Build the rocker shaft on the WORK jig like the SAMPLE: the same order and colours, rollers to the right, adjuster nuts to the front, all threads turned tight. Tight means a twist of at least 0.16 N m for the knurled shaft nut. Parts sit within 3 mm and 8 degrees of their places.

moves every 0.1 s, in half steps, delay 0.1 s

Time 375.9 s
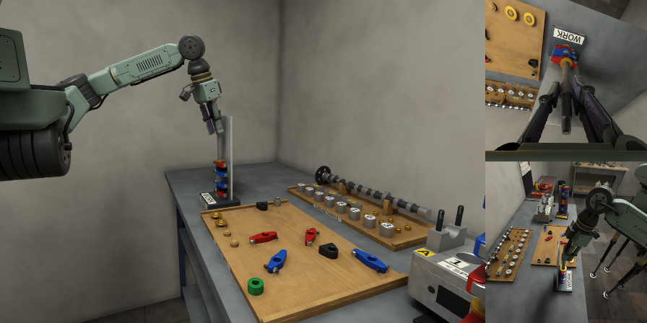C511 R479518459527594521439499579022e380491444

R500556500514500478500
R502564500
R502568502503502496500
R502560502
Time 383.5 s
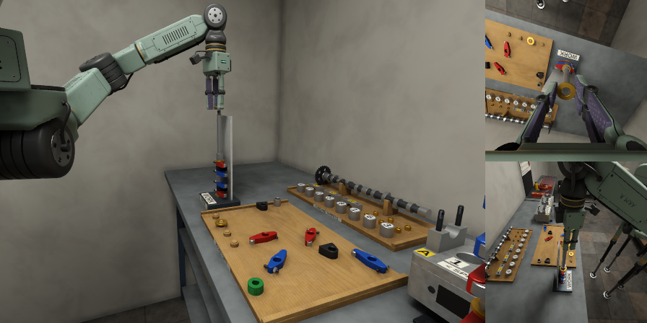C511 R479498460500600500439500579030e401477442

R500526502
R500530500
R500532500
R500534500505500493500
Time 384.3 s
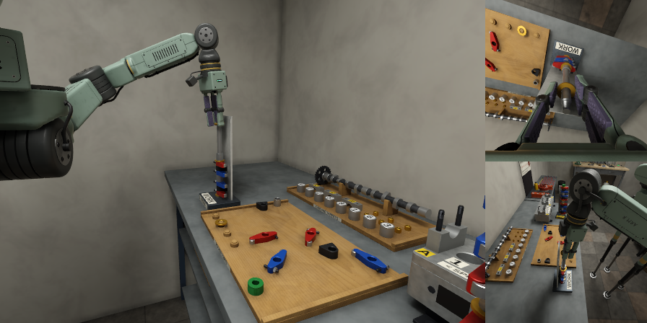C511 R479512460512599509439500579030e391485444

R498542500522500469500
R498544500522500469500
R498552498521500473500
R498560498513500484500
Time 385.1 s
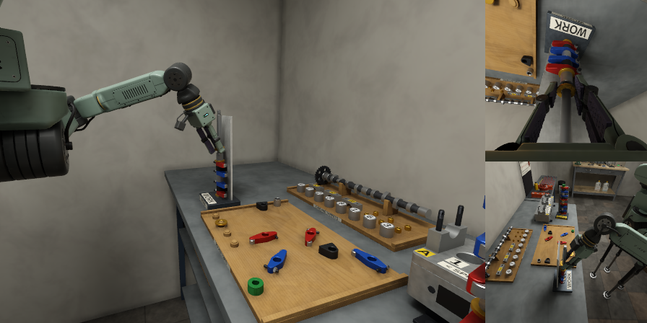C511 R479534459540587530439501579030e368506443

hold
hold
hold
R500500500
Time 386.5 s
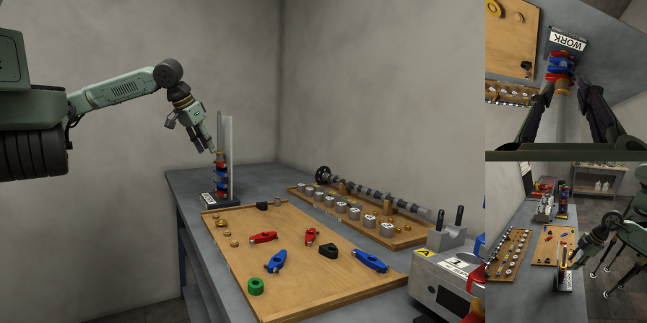C511 R469531454535588533431500572041e361503439

R512488431491404506539
R539484440489398504500
R552480446487394502500e655410510
R554482451488396500500e645452510
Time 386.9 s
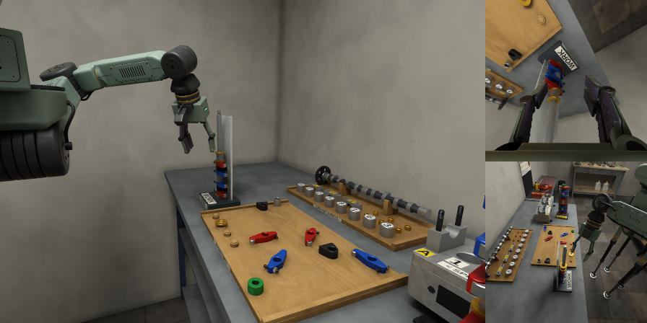C511 R469528440506591542401500514069e379481439

R553488453487396496500e626468500
R551494452489396494500e603474494
R547498454490396490500e585502501
R547502454492396488500e565508502
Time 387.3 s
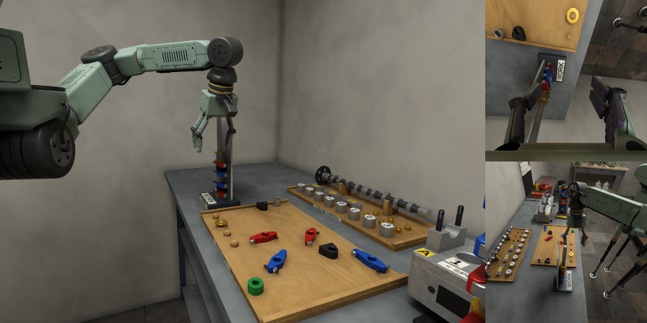C511 R481526430480594527419500441084e406472439

R547508454494394487500e552520507
R545512451496394487500e538516505
R543516451499396486500e526528511
R543518453501398486500e515522509
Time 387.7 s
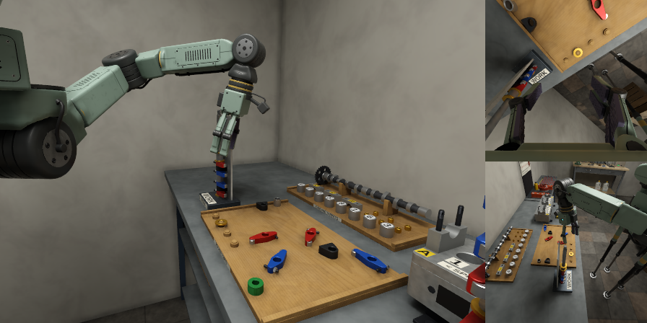C511 R490527419476597505483500401084e418475440

R543522451502394486500e512526510
R541526453504394487500e512534514
R539532452508396489500e514536515
R537538454510396492500e517526509
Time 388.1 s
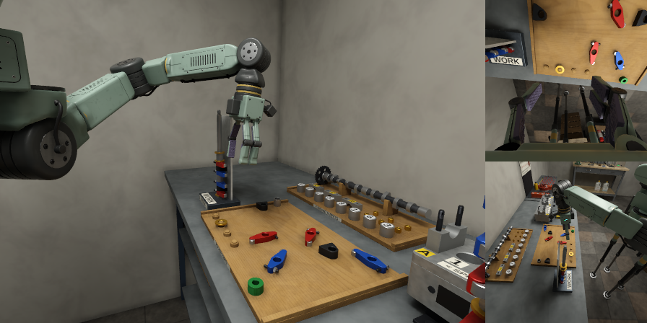C511 R499531409487599492556501417084e422481442

R537546454510394492500e526526505
R536552458511394494500e533534506
R533564461511396498500e539522499
R529576465508398499500e538502491
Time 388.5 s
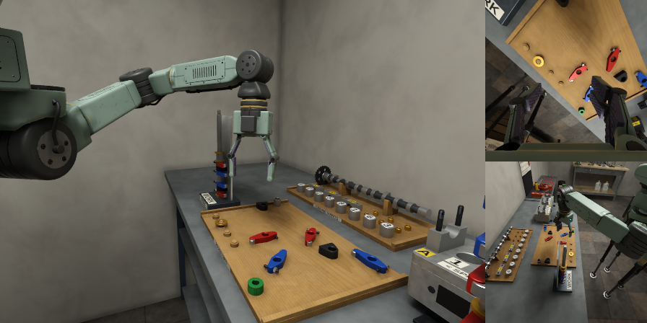C511 R507541400498600495598501479084e427487443

R521586473508406499500e535498488
R516590480506420501500
R508584489502450500500
R503572494
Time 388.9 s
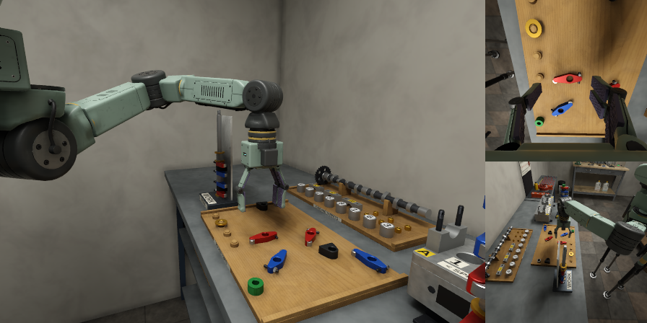C511 R512558394500600500590500544084e436488441

R500554498
R502534500
R500520500
R500510500
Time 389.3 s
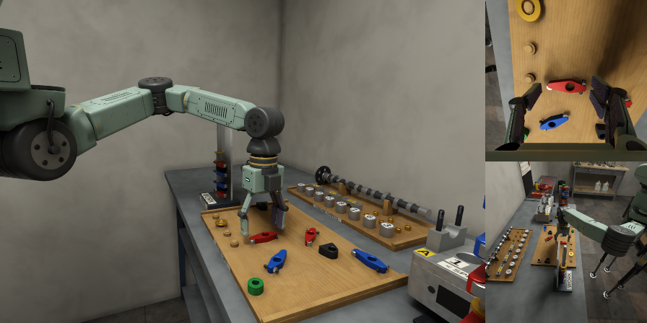C511 R512571393500600500586500551084e438492442

hold
hold
hold
R500508500
R500514500
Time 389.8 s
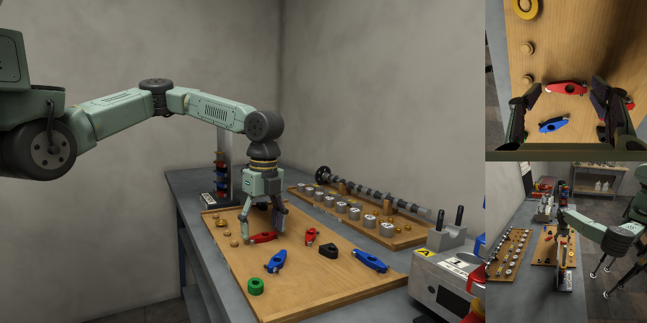C511 R512572393500600500586500551084e438493442

R500516500
R500512500500500500492
R500508500
hold
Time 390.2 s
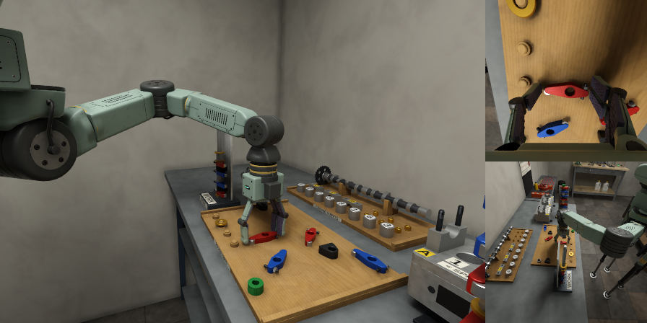C511 R512575393500600500586500551083e439494442

hold
R500496500500500500495
R500480500
R500456500500504500500
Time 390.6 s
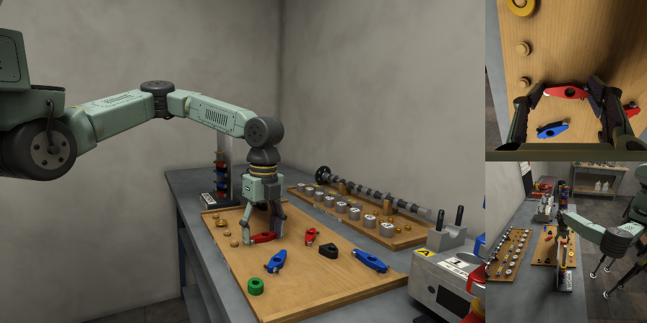C511 R512575393500600500586500551076e439494442

R500430500500522500500
R498410500500544500500
R494390501500572500500e480476498
R489380502500594500500e482484501
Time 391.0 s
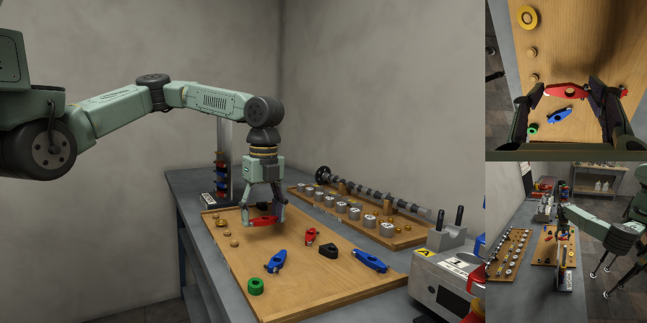C511 R512562393500600500593500537076e437489441

R483382503500606500500
R479392504500610500500
R475402506502612502500
R470406507502614502500
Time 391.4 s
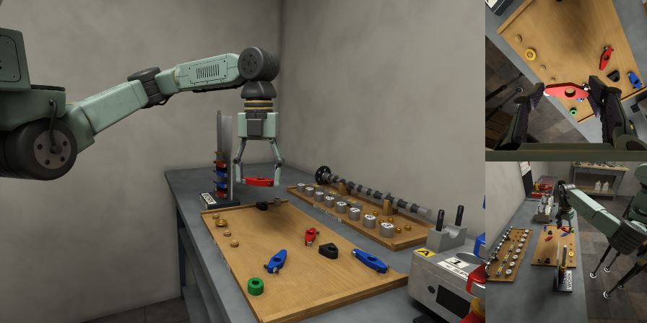C511 R509537393501600500594499466076e432486442

R464414508500612502500
R455420510500612500500e477494504
R449430511500608500500e469486503
R443434512502612500500e459480501
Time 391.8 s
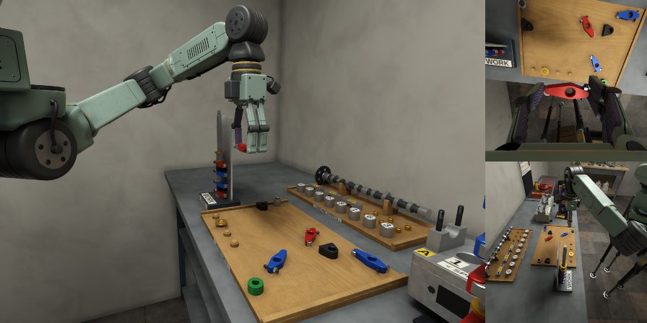C511 R501519395500600500540499408076e429486442

R442442516502610502500e453476500
R441444522500612502500e442472498
R439448532500612502500e433474498
R442456542500608500500e435484498
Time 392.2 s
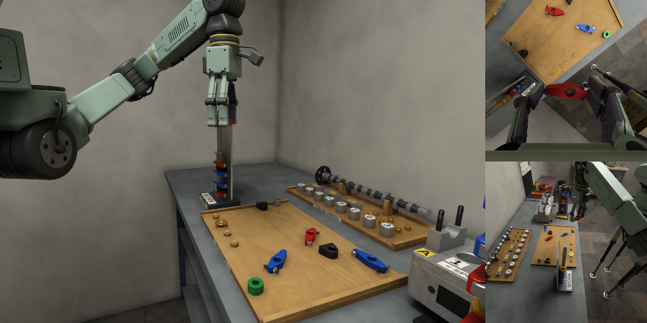C511 R489505399500600500460500409076e419481443

R445464555500610500500e440500503
R450472564502608500500e437500501
R458484576502606502500e434492494
R468492586502606502500e437490491
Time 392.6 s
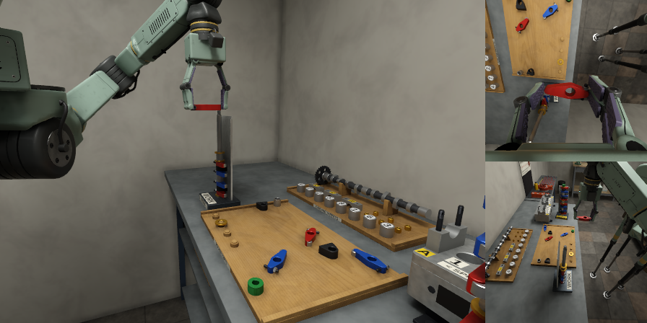C511 R478498410501600500407501463076e405480443

R481498594500606500500e451494491
R494500601500604500500e469494492
R507500605502600500500e491494496
R518500615502598498500e508494499
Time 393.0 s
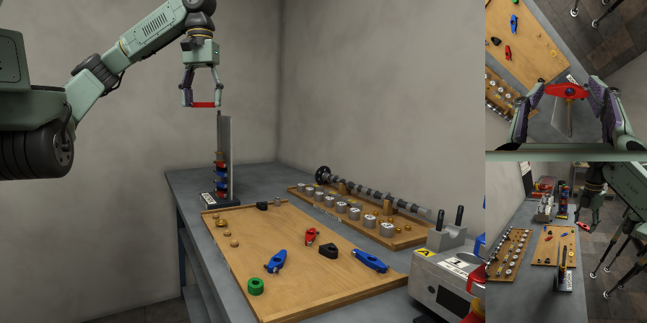C511 R473496429500600499407501538076e395478442

R525502608502578498500e520494500
R529502597504556499500e530496501
R526502570504530499500e530496501
R519500550e524496500
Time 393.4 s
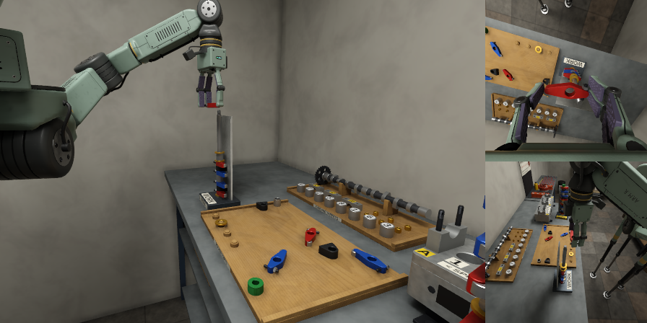C511 R478497451500600499442501582076e398477442

R513502529e516498501
R509500516e510498500
R505500507
hold
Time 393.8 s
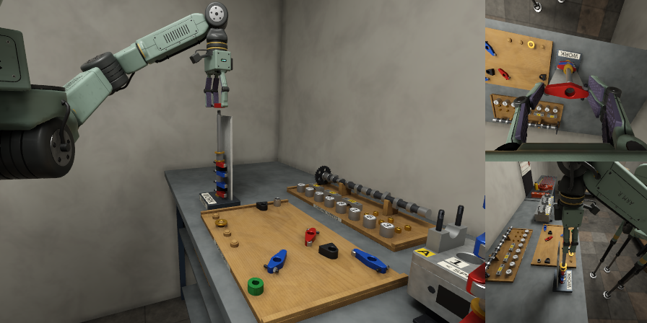C511 R481497459500600500447500585076e402477442

hold
R500502500
R500508500
R500516498
